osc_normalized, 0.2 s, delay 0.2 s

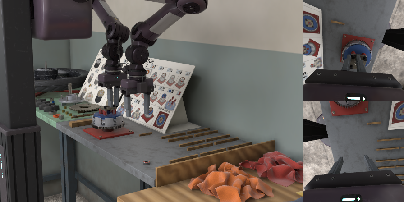R 288 -126 131, 0 0 -100, 100 0 0, 66. L 305 87 122, -1 0 -100, -100 -8 1, 17. Base. Camera -521 -1466 508, 53 82 -21, 84 -54 0

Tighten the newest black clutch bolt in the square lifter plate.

[0.000, 0.000, 0.000, 0.000, 0.000, 0.000, -0.20, 0.001, -0.007, -0.003, 0.002, 0.004, 0.687, 0.70, 0.000, 0.000, 0.000]
